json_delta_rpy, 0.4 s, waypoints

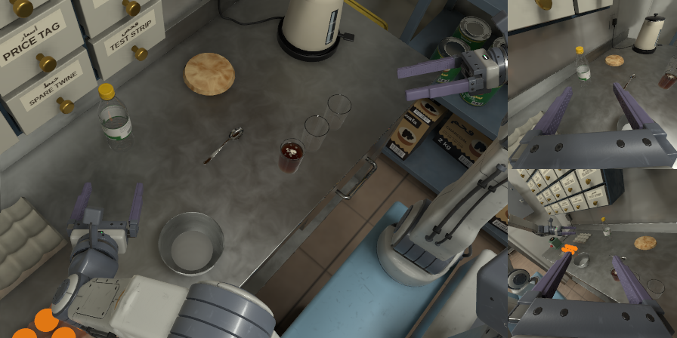R 478 -322 1266, 67 66 -34, 50 -74 -45, 80. L 752 141 1119, 62 -66 -42, -72 -69 2, 80. Camera 365 294 1929, 26 -39 -88, -74 -67 8

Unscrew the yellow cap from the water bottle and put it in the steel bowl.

{"right": {"position": {"x": 0.2, "y": 0.1, "z": -0.2}, "rotation": {"roll": 11.0, "pitch": 12.1, "yaw": -5.0}}, "left": {"position": {"x": 137.1, "y": -72.5, "z": -84.7}, "rotation": {"roll": 0.9, "pitch": -0.7, "yaw": -1.7}}}
